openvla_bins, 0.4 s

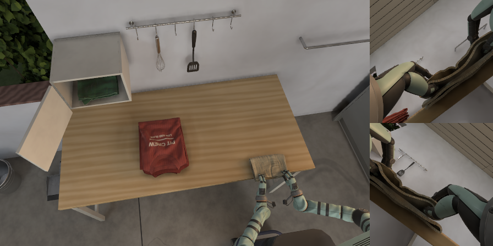R 593 303 1547, -35 -54 77, -7 -80 -59, 0, tips 15 34 104, 18 47 105, 4 46 104. L 456 322 1537, 7 -59 80, 6 80 59, 0, tips 13 -35 103, 18 -47 105, 2 -46 104. Base. Camera 2335, 0 -46 -89

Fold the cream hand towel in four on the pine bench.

128 128 125 131 127 128 14 124 98 144 129 149 138 128 139 133 128 127 126 131 127 128 14 124 157 144 129 107 139 128 118 133 128 128 128
